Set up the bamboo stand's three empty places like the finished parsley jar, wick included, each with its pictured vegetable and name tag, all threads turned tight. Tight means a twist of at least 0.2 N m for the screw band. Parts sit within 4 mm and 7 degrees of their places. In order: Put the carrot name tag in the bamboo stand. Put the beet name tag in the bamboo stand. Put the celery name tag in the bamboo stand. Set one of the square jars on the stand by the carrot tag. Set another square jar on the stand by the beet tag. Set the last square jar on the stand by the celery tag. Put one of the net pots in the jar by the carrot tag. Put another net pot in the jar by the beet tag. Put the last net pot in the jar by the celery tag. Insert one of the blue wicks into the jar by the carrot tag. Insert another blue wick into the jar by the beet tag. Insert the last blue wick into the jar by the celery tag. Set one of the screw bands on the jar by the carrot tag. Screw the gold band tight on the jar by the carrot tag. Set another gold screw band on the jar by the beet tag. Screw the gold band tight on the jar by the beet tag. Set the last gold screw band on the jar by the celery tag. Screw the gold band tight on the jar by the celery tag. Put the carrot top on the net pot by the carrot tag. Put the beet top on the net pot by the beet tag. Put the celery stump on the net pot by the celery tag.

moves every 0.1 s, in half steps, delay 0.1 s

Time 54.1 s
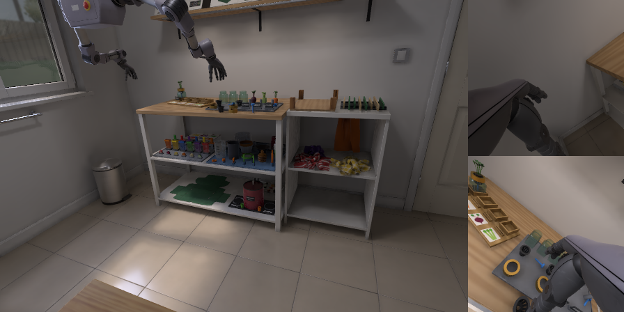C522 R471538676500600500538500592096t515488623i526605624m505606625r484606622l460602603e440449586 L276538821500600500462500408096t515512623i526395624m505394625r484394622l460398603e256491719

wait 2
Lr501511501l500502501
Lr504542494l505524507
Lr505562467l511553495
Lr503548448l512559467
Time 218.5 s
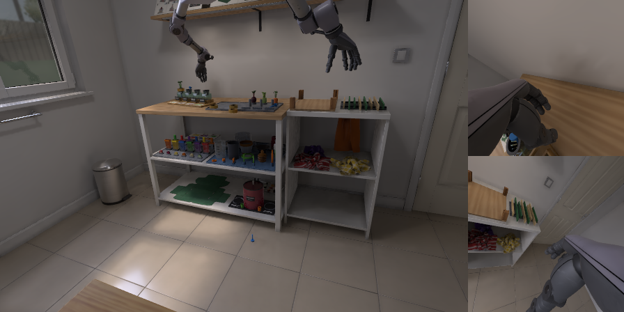C522 R611521527500600500589500546096t515488623i526605624m505606625r484606622l460602603e530432478 L437547788512598484553480418036t515478624i523427626m505428625r489460566l473462559e413454709

L394504459488470551500
L417504464487478540500
L446502473488486526500
L470500486492492515500
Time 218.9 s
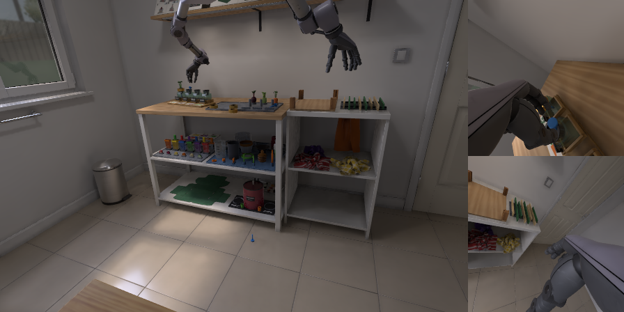C522 R611521527500600500589500546096t515488623i526605624m505606625r484606622l460602603e530433478 L413547780482596477575498434036t515478624i523427626m505428625r489460566l473462559e416459707

hold
hold
hold
hold
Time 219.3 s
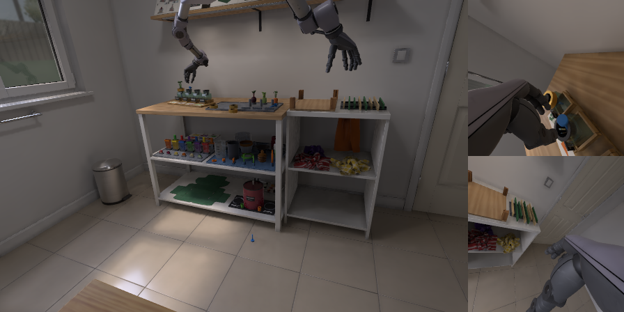C522 R611521527500600500589500546096t515488623i526605624m505606625r484606622l460602603e530433478 L411547779478594474576500436036t515478624i523427626m505428625r489460566l473462559e417460707

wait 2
L501520502500510500500
L502540504500518500500
L503550501500514500500
L501544502
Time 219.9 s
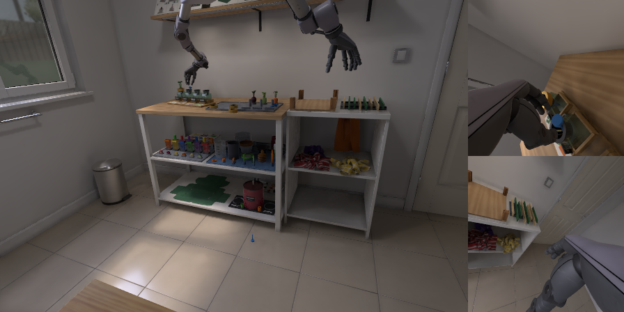C522 R611521527500600500589500546096t515488623i526605624m505606625r484606622l460602603e530433478 L411553779476594476571500430036t515478624i523427626m505428625r489460566l473462559e422464705

L500530500500502500500
hold
hold
Lt500498500i500503500m500502500
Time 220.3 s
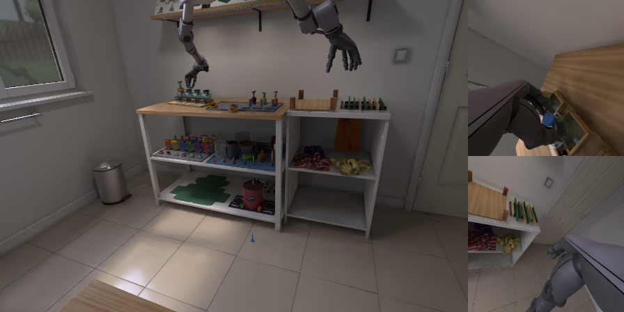C522 R611521527500600500589500546096t515488623i526605624m505606625r484606622l460602603e530433478 L411557779476594476570500429036t515478624i523427626m505428625r489460566l473462559e426467704

Lt500494500i499506500m500505500
Lm500505500
Lt500495500i499506500m500505500
Lt500496500i499506500m500505500
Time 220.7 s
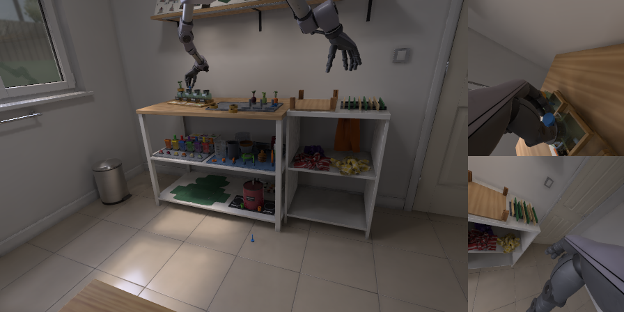C522 R611521527500600500589500546096t515488623i526605624m505606625r484606622l460602603e530432478 L411557779476594476570500429024t515473624i522434626m505433625r489460566l473462559e426467704

Lt500496500i499506500m500505500
Lt501500500i500502500m500505500
Lm500505500
Lt501497499i500504499m500501499
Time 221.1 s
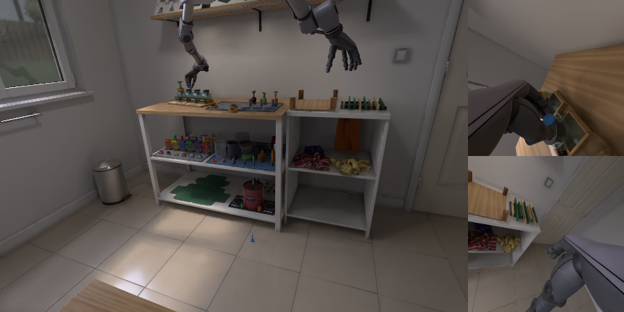C522 R611521527500600500589500546096t515488623i526605624m505606625r484606622l460602603e530432478 L411557779476594476570500429020t515473625i522437626m505438626r489460566l473462559e426467704

Lt500491498i500506499m500501499r500500499l500500499
Lr500500497l500500497
Li500504499
Li500505498r500500497l500500497
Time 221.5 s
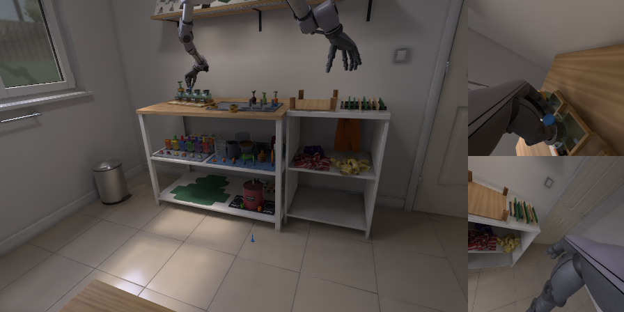C522 R611521527500600500589500546096t515488623i526605624m505606625r484606622l460602603e530432478 L411557779476594476570500429019t514472624i522438626m505438625r489460564l473462557e426467704

Lm500502499r500500497
hold
L500498500r500499498l500499499
L500484500r500499498l500499499
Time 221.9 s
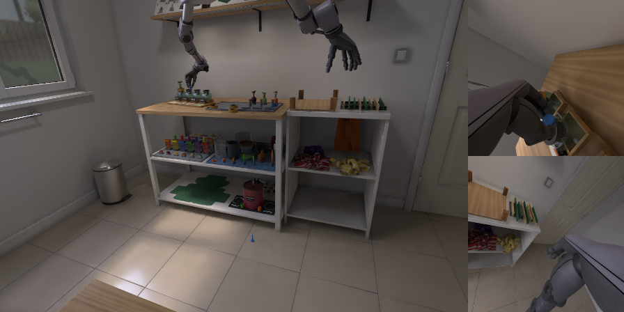C522 R611521527500600500589500546096t515488623i526605624m505606625r484606622l460602603e530432478 L411557779476594476570500429018t514472625i522438626m505438625r489459560l473462555e426467704

L500466500l500499499
L499450503t502492498l500499499
L500446500502500499500t502491498l500499499
L498454496506498495500m500503499r500499499l500500499
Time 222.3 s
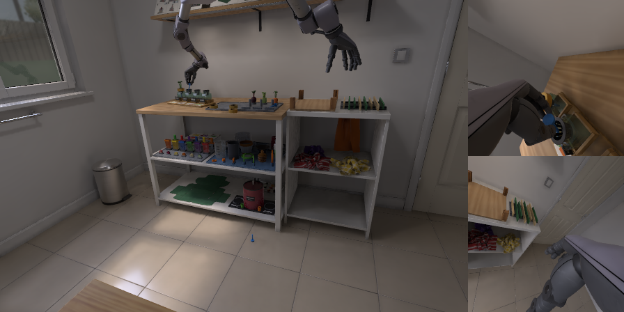C522 R611521527500600500589500546096t515488623i526605624m505606625r484606622l460602603e530432478 L411550779475594476570500429018t514472624i522438626m505438625r488459559l473461554e419463705

L494466492513492491500i500506499l500500499
L491480487525486483500t501491498l500500499
L488488481536482477500r500500499
L483494475544480476500
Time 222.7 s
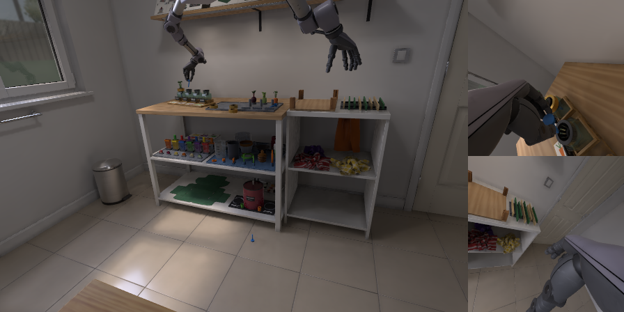C522 R611521527500600500589500546096t515488623i526605624m505606625r484606622l460602603e530432478 L410543778485598488575504434018t515471624i522438626m505438625r488458558l472461553e406451706

L485498474545480475500
L489500479537484479500
L493498486527488486500
L497498495514494493500
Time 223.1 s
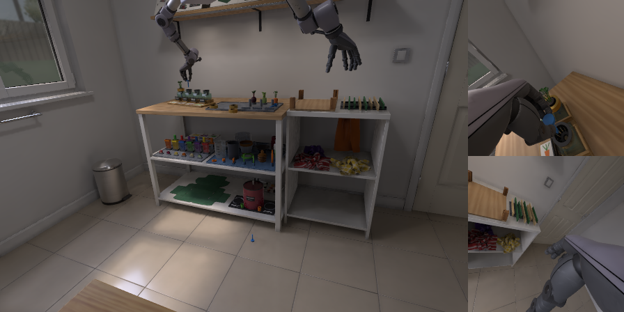C522 R611521527500600500589500546096t515488623i526605624m505606625r484606622l460602603e530432478 L408543774500599516583509445018t514471624i522438626m505438625r488458557l472461553e396442703

L499500498505498497500
hold
hold
hold
hold
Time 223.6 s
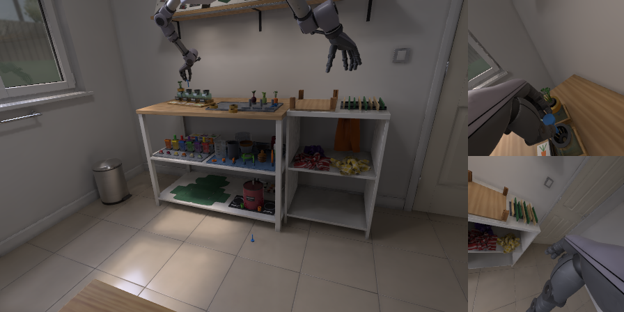C522 R611521527500600500589500546096t515488623i526605624m505606625r484606622l460602603e530432478 L408543774501598520584510447018t514471624i522438626m505438625r488458557l472461553e395442701

hold
L498510501503500496500
L498522501505500493500
L497538499
L500548500
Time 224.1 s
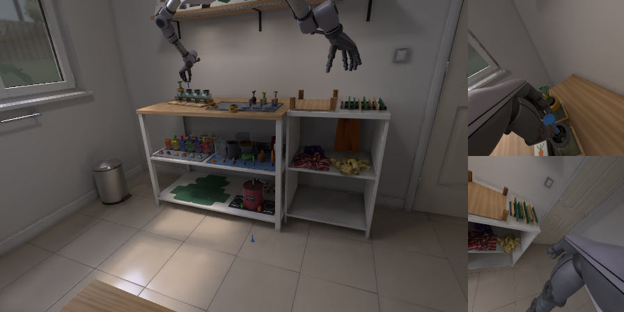C522 R611521527500600500589500546096t515488623i526605624m505606625r484606622l460602603e530433478 L407546774504598522585508448018t514471624i522438626m505438625r488458557l472461553e395445699

L502548499
L501540497
L500530500
L500524500t501493499i500505499m500502500
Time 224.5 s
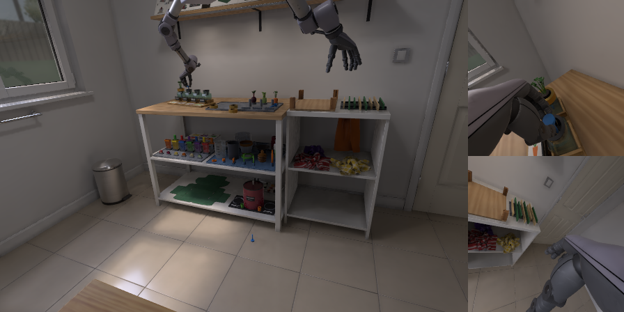C522 R611521527500600500589500546096t515488623i526605624m505606625r484606622l460602603e530433478 L407555774504597522585508448018t514471624i522438626m505438625r488458557l472461553e400456694

L500514500t500498500i500502500m500501500
Lt500501500i500499500m500500499
Lm500499500
Li500499500
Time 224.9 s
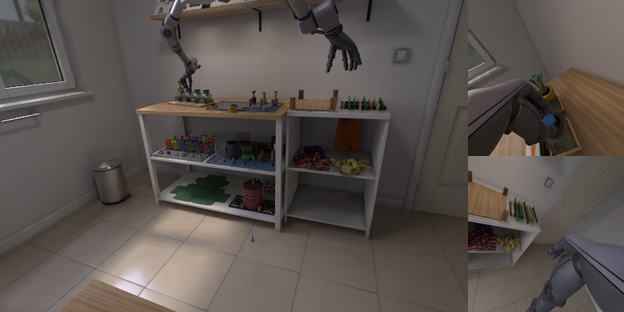C522 R611521527500600500589500546096t515488623i526605624m505606625r484606622l460602603e530433478 L407557774504597522585508447021t514473625i522437626m505438625r488458557l472461553e403460692

Lt500501500i500499500m500498500
Lt500503500i500497500m500497500
Lt500506500i501493499m500493500r500501502l500501502
Lt501504500i501493499r500501505l500501504
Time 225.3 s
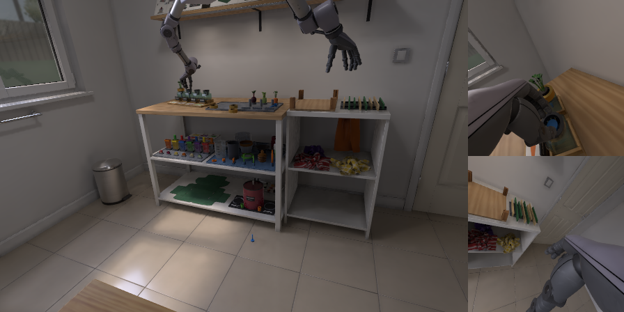C522 R611521527500600500589500546096t515488623i526605624m505606625r484606622l460602603e530432478 L407557774504597522585508447025t514475625i522434626m505435625r488458557l472461553e403460692

Lt501501500r500501505l500501505
Li500499500r500501505l500501504
Lr500501504
Ll500500502
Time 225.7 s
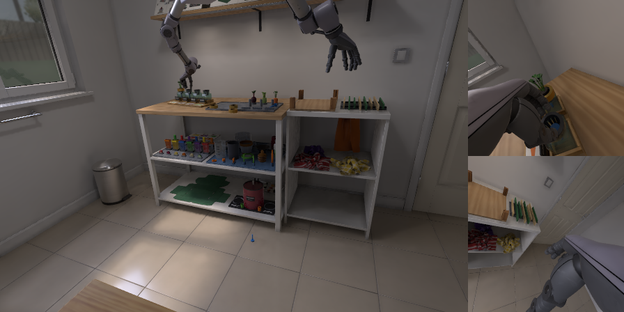C522 R611521527500600500589500546096t515488623i526605624m505606625r484606622l460602603e530432478 L407557774504597522585508447033t515477625i523429626m505430625r489460564l473462558e403460692

hold
hold
L500480500
L500458500
L496442502
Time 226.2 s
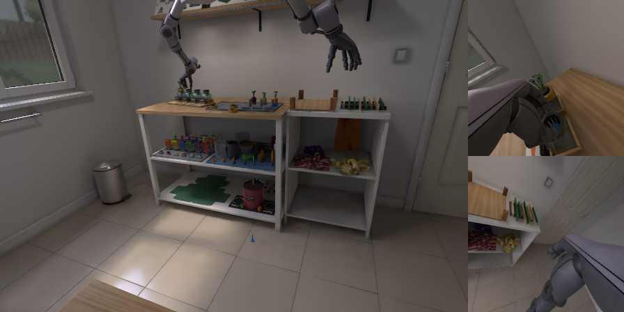C522 R611521527500600500589500546096t515488623i526605624m505606625r484606622l460602603e530433478 L408556774504597522585508448033t515477625i523429626m505430625r489460566l473462560e402458693

L498442501
L500454500
L502470499
L502486499
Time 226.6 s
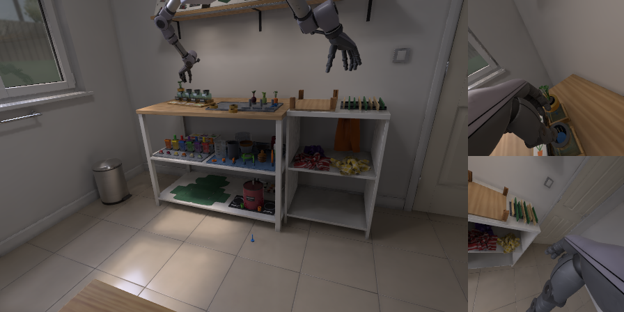C522 R611521527500600500589500546096t515488623i526605624m505606625r484606622l460602603e530432478 L407544774504597522585508448033t515477625i523429626m505430625r489460566l473462560e394442700

hold
hold
hold
B503498498
B513491494
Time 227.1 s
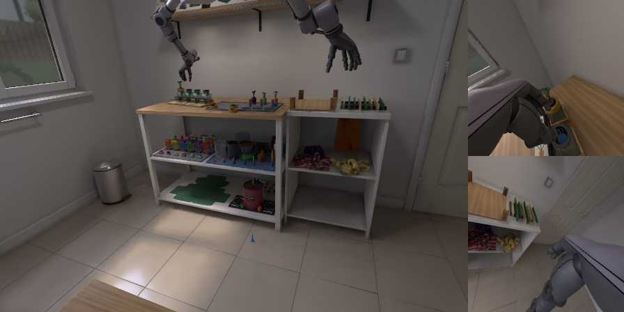C522 R611521527500600500589500546096t515488623i526605624m505606625r484606622l460602603e530432478 L407543774504597522585508448033t515477625i523429626m505430625r489460566l473462560e395442701

B527482487
B539474482
B544470479
B544470479
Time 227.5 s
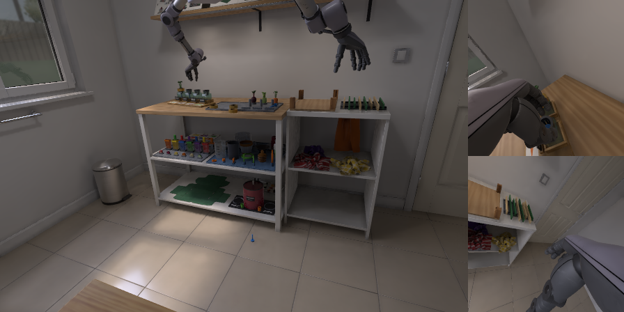C522 R620521522500600500590500544096t515488623i526605624m505606625r484606622l460602603e537433475 L424543775505597522583508445033t515477625i523429626m505430625r489460566l473462560e409441702

B537474481
B527481486
B512492494
hold
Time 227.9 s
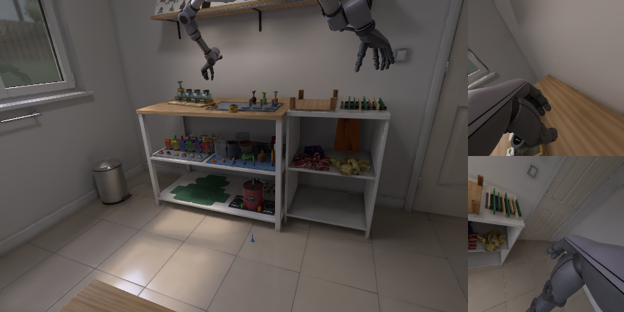C522 R635521511500600500592500539096t515488623i526605624m505606625r484606622l460602603e549432469 L454543774506597522580508440033t515477625i523429626m505430625r489460566l473462560e433442703

hold
hold
hold
hold
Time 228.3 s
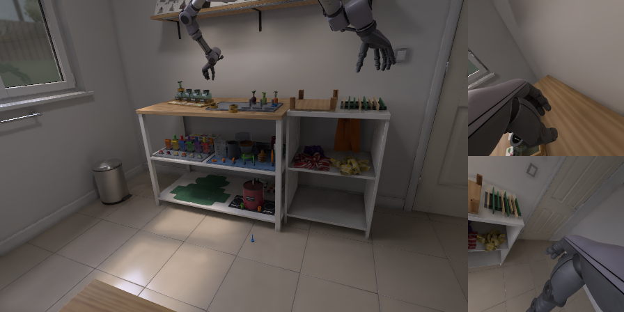C522 R635521511500600500592500539096t515488623i526605624m505606625r484606622l460602603e550432469 L453543775506597522580508440033t515477625i523429626m505430625r489460566l473462560e434442703

L514500488500510500500m500499500
L533502472500520500500t500501500i500498500m500498500
L557506449497534499500
L577508434497548499500
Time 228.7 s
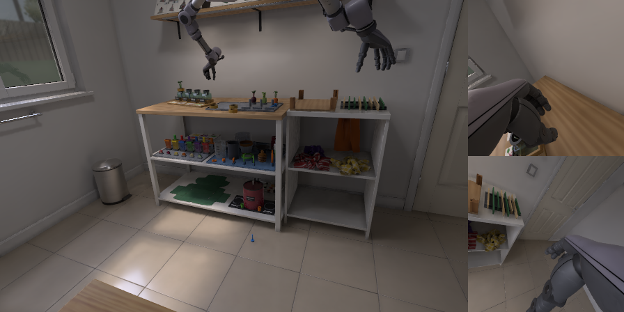C522 R635521511500600500592500538096t515488623i526605624m505606625r484606622l460602603e550432469 L457543772507597521576508435033t515477625i523429626m505429625r489460566l473462560e433442702

L592510420497560499500
L598512415499568498500
L601514415499572498500
L599514416497574499500
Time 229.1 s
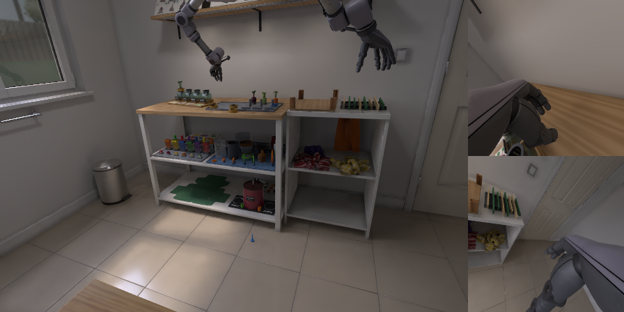C522 R635521511500600500592500538096t515488623i526605624m505606625r484606622l460602603e550433469 L477545754516598514538507408035t515478625i523427626m505428625r489460566l473462560e428447690

L601514415497578499500
L600514418497582499500
L602516417496586500500
L595514423496582500500
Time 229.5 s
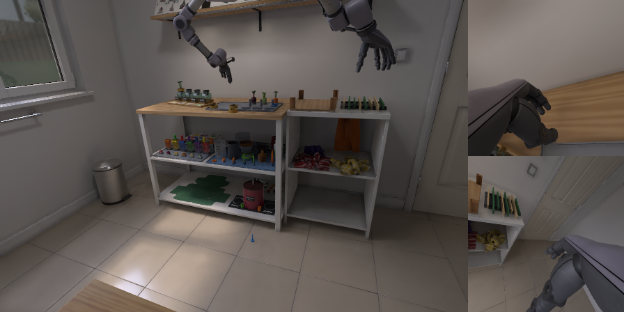C522 R635521511500600500592500538096t515488623i526605624m505606625r484606622l460602603e550433469 L496548738519598504491506401035t515478625i523427626m505428625r489460566l473462560e428452683

L584510431497572499500
L567508446497558499500
L558508455498554501500
L556508456500552500500
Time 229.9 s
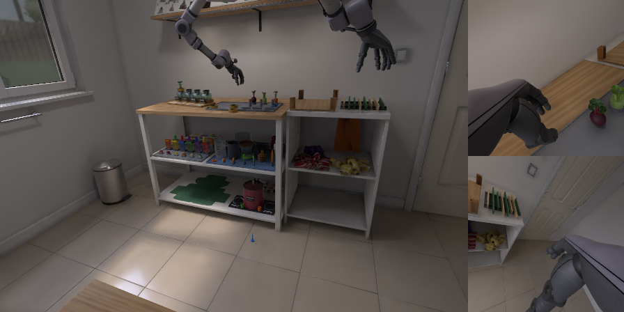C522 R635521511500600500592500538096t515488623i526605624m505606625r484606622l460602603e550433469 L514551723517598491440504420035t515478625i523427626m505428625r489460566l473462560e432460675

L556508456500554500500
L555508454498554501500
L559508452499558503500
L566508444499566503500
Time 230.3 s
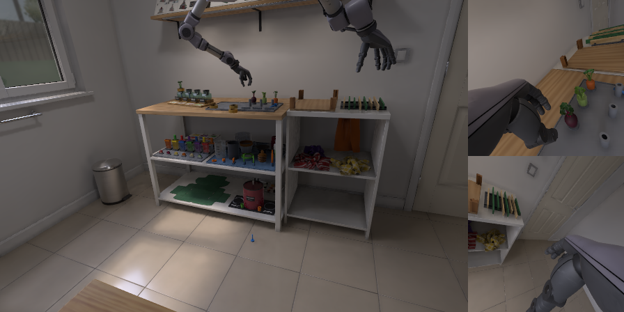C522 R635521511500600500592500538096t515488623i526605624m505606625r484606622l460602603e550433469 L524552715513598486417504444035t515478625i523427626m505428625r489460566l473462560e436465674

L574510438501576502500
L579508435501582502500
L580512433499586503500
L578518436499586503500
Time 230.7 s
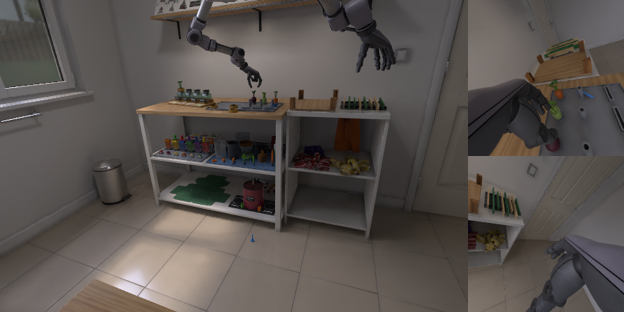C522 R635521511500600500592500538096t515488623i526605624m505606625r484606622l460602603e549433469 L541554700502598483400502500035t515478625i523427626m505428625r489460566l473462560e453476676

L574526438499586503500
L575532440501586502500
L574536438501586502500
L569536441502580504500
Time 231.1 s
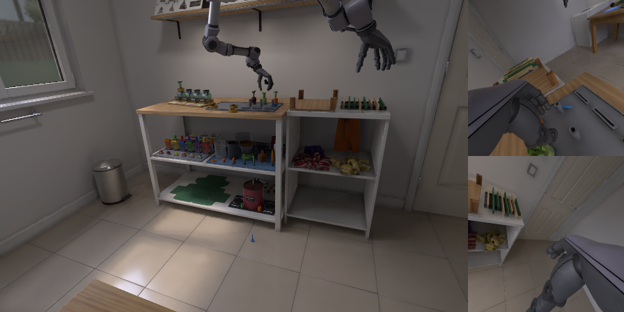C522 R635521511500600500592500538096t515488623i526605624m505606625r484606622l460602603e549433469 L556560687492599485418502557035t515478625i523427626m505428625r489460566l473462560e482486670

L561532447502574504500
L548526458501560502500
L534526469501544502500
L516532483501524502500
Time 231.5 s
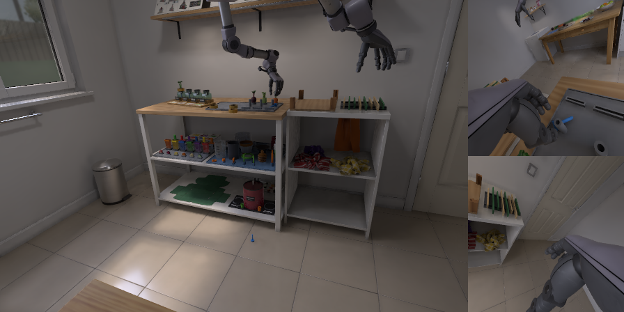C522 R635521511500600500592500538096t515488623i526605624m505606625r484606622l460602603e549433469 L568566677485599492454501589035t515478625i523427626m505428625r489460566l473462560e507487665

L508532494501512502500
L502520499
hold
hold
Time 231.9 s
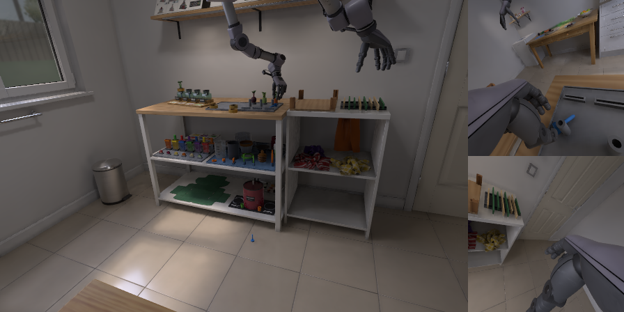C522 R635521511500600500592500538096t515488623i526605624m505606625r484606622l460602603e550433469 L569571676484598493462500592035t515478625i523427626m505428625r489460566l473462560e513485665

hold
hold
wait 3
L498520501
L498540501501500497500
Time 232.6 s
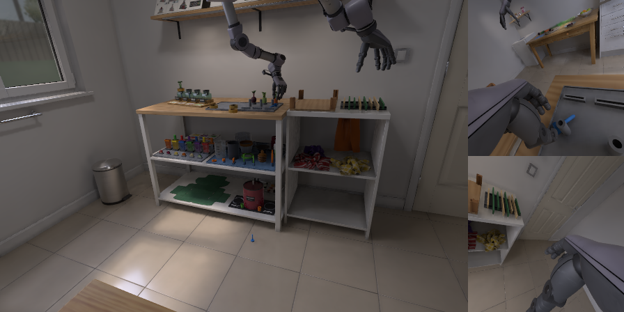C522 R635521511500600500592500538096t515488623i526605624m505606625r484606622l460602603e550432469 L569571676484598493462500592035t515478625i523427626m505428625r489460566l473462560e513485665

L500548500
L502544499
L504526498500500500500
L504510496
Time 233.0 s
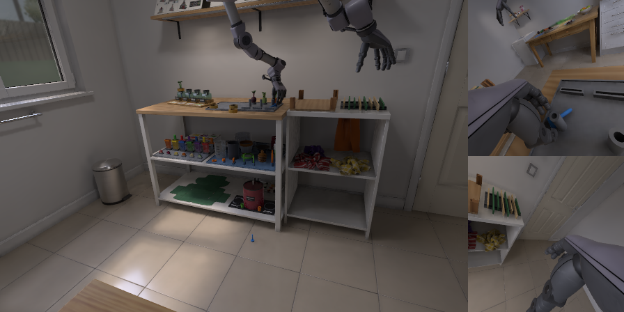C522 R635521511500600500592500538096t515488623i526605624m505606625r484606622l460602603e550433469 L569580676485599493462500592035t515478625i523427626m505428625r489460566l473462560e519483667

L504502494
L503500492
L503500492
L501500493
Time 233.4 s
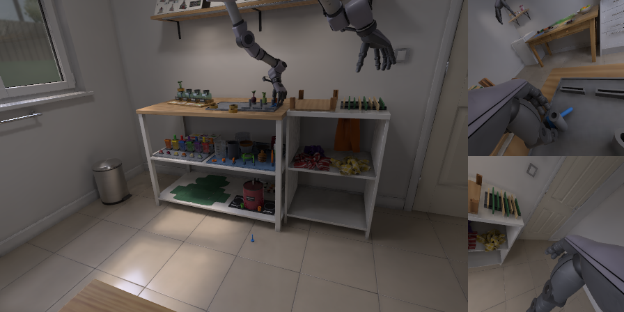C522 R635521511500600500592500538096t515488623i526605624m505606625r484606622l460602603e550433469 L570582674485599494462500592035t515478625i523427626m505428625r489460566l473462560e521482667

hold
hold
hold
Lt500495500i500505500m500504500
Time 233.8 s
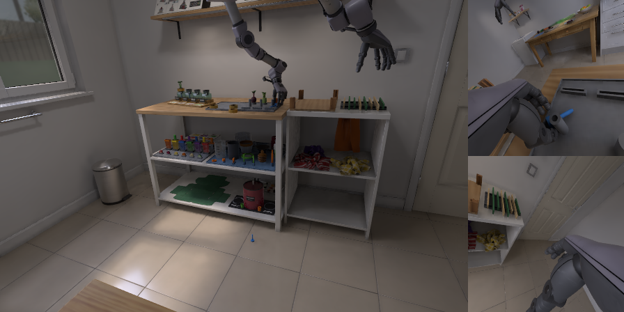C522 R635521511500600500592500538096t515488623i526605624m505606625r484606622l460602603e550432469 L570582674485599494462500592035t515478625i523427626m505428625r489460566l473462560e521483667

Lt500493500i499506500m500505500
Li499506500m500505500
Lt500494500i499506500m500506500
Lt500495500i499506500m500505500
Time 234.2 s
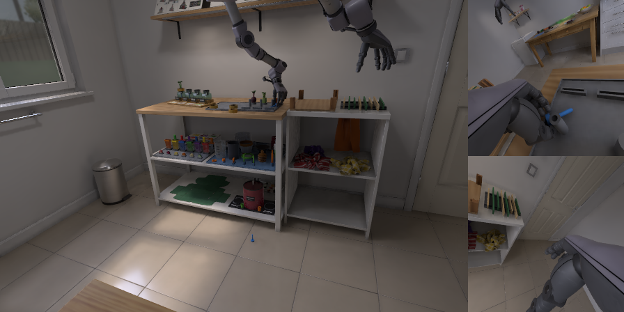C522 R635521511500600500592500538096t515488623i526605624m505606625r484606622l460602603e550432469 L570582674485599493462500592024t515472625i522433626m505433626r489460566l473462560e521483667

Lt500495500i499507500m500506500
Lt500498499i500503499m500501499
Lt501493498i500504498m500502499l500500499
Lt501490497i500505498m500502499r500500497l500500497
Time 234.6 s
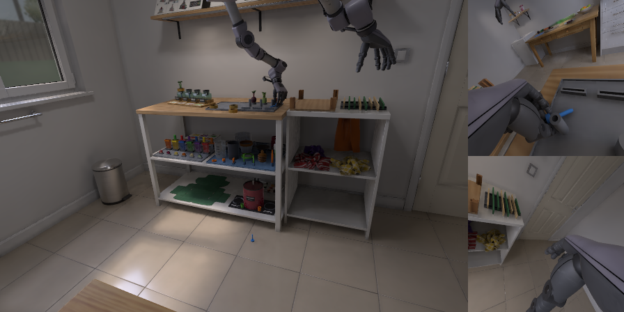C522 R635521511500600500592500538096t515488623i526605624m505606625r484606622l460602603e550432469 L570581674485599493462500592018t515471625i522437626m505438626r489460566l473462560e521483667

hold
Lr500500497l500500498
Li499506498r500500497l500500498
Ll500500498
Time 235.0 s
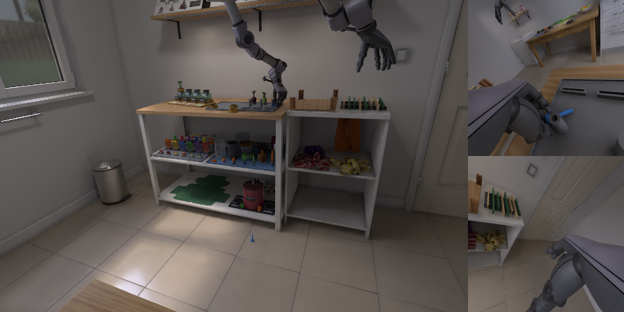C522 R635521511500600500592500538096t515488623i526605624m505606625r484606622l460602603e550432469 L570582674485599494462500592017t514469624i522436626m505438625r489460563l473462557e521483667

Lr500500497l500500498
hold
L501490497t502492498m500502499r500499498l500499498
L501470497
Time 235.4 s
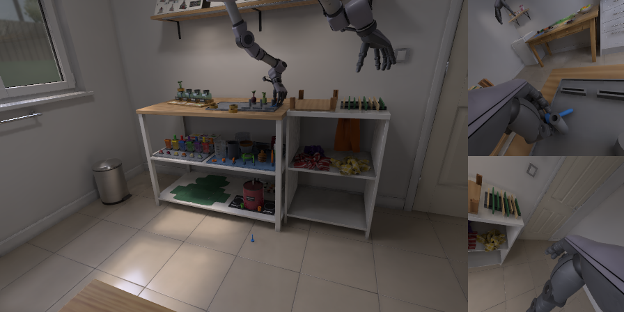C522 R635521511500600500592500538096t515488623i526605624m505606625r484606622l460602603e550432469 L570582674485599494462500592017t514469624i522436626m505438625r489460559l473462554e521483667

L499452498
L498440501r500499499l500499499
L494440505500498500500
L485450510502494499500
